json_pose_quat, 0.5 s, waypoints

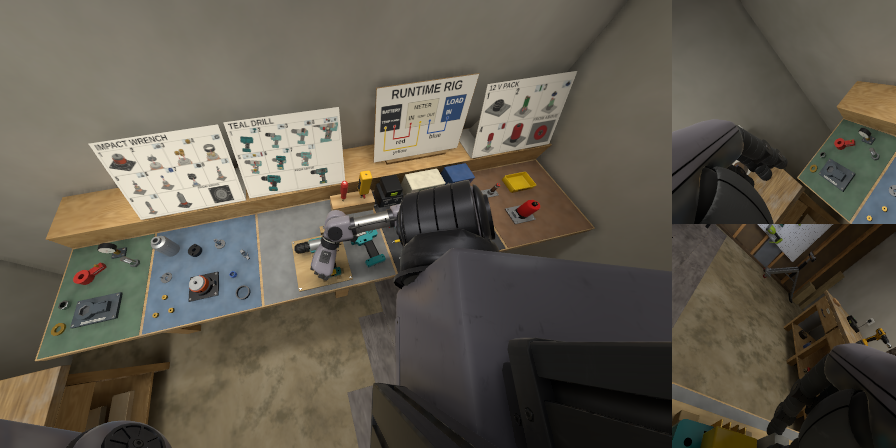R 243 -284 889, 23 9 -97, 5 99 10, 0, tips 15 38 124, 21 57 125, 5 45 63, -12 43 56, -28 41 50. L 621 -50 1498, 0 0 -100, -100 0 0, 96, tips 15 12 123, 26 -105 124, 5 -106 125, -16 -106 122, -40 -102 103. Base. Head -83 62. Camera 168 -64 1723, 6 -46 -89, -99 -12 0
{"right": {"position": [0.243, -0.284, 0.889], "rotation": [0.112, 0.029, 0.992, 0.050], "gripper": 0.000, "thumb": [0.015, 0.038, 0.124], "index": [0.021, 0.057, 0.125], "middle": [0.005, 0.045, 0.063], "ring": [-0.012, 0.043, 0.056], "little": [-0.028, 0.041, 0.050]}, "left": {"position": [0.621, -0.050, 1.498], "rotation": [0.000, 0.707, -0.707, 0.000], "gripper": 0.096, "thumb": [0.015, 0.012, 0.123], "index": [0.026, -0.105, 0.124], "middle": [0.005, -0.106, 0.125], "ring": [-0.016, -0.106, 0.122], "little": [-0.040, -0.102, 0.103]}, "base": [0.000, 0.000, 0.000], "head": [-1.449, 1.088]}

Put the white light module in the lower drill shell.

{"right": {"position": [0.244, -0.284, 0.877], "rotation": [0.112, 0.028, 0.992, 0.049], "thumb": [0.020, 0.054, 0.118], "index": [0.020, 0.040, 0.118]}}
